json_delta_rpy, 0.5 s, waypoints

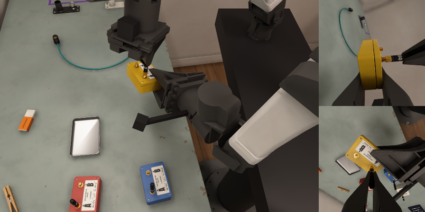R 395 -64 192, 13 22 -97, -87 49 -1, 7. L 385 -71 129, 43 -89 -13, -14 -21 97, 27. Camera 381 296 559, -2 -56 -83, -100 2 1

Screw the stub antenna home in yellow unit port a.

{"right": {"position": {"x": -2.7, "y": 0.1, "z": -0.7}, "rotation": {"roll": 0.3, "pitch": 16.5, "yaw": -61.4}, "grip": 0.00}, "left": {"position": {"x": -1.7, "y": -1.3, "z": -1.0}, "rotation": {"roll": 0.4, "pitch": -0.2, "yaw": -0.7}, "grip": 0.24}}
